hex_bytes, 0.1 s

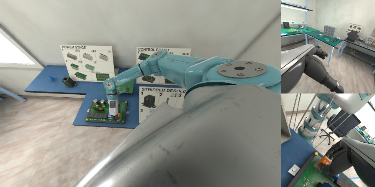R -151 599 230, 1 100 -2, -5 -1 -100, 22, tips 15 28 124, 21 65 125, 5 66 125. L -478 263 0, -60 64 47, 62 0 79, 96, tips 15 12 123, 21 -106 124, 4 -106 125. Base. Head -44 56. Camera 1448, 0 83 56, 100 0 0

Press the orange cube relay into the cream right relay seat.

800800800800800800ED280081A7E78007E67F3800800800800800800800800800000800800800800800800800800800800800800800800
